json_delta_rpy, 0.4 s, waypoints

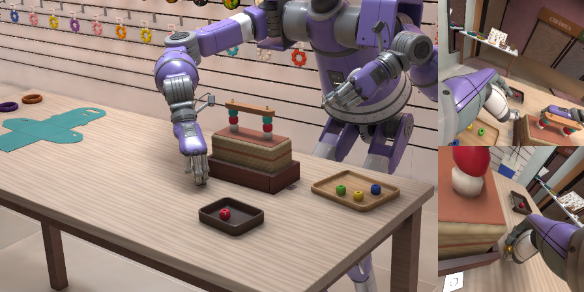R 643 -28 16, 0 1 -100, 60 80 0, 17, tips 15 30 125, 24 61 126, 7 62 126, -10 40 66. L 512 261 226, 30 -76 -57, -93 -37 0, 22, tips 15 -21 124, 15 -73 125, 6 -43 74, -10 -40 66. Base. Camera 1856 1077 736, -71 -60 -36, -63 77 -5

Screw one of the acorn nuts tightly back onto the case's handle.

{"right": {"position": {"x": -0.1, "y": -0.1, "z": -0.5}, "grip": 0.00, "thumb": {"thumb_x": 2.0, "thumb_y": 15.2, "thumb_z": -5.1}, "index": {"index_x": -1.1, "index_y": -4.7, "index_z": -2.6}, "middle": {"middle_x": -1.0, "middle_y": -5.5, "middle_z": -2.9}, "ring": {"ring_x": 0.0, "ring_y": 0.0, "ring_z": -3.3}}, "left": {"position": {"x": 0.1, "y": 0.0, "z": 0.0}, "thumb": {"thumb_x": 0.3, "thumb_y": -0.1, "thumb_z": 0.0}, "index": {"index_x": 0.0, "index_y": 0.8, "index_z": -0.1}, "middle": {"middle_x": 0.0, "middle_y": -0.1, "middle_z": 0.2}, "ring": {"ring_x": 0.0, "ring_y": 0.2, "ring_z": -0.4}}, "base": {"forward": -0.1, "left": 0.1, "turn_left": 0.0}}
